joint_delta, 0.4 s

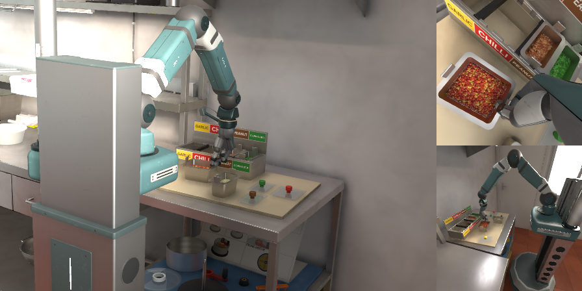R joints -1 43 97 40 1, 543 23 877, -60 1 -80, 80 -1 -60, 0, tips 36 54 117, 18 45 118, 5 40 64. Torso joints 656. Base. Camera -958 -843 1395, 84 48 -25, 51 -86 5

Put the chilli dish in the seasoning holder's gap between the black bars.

R501492503505508500t484511495i501495497m500500500 B500500500
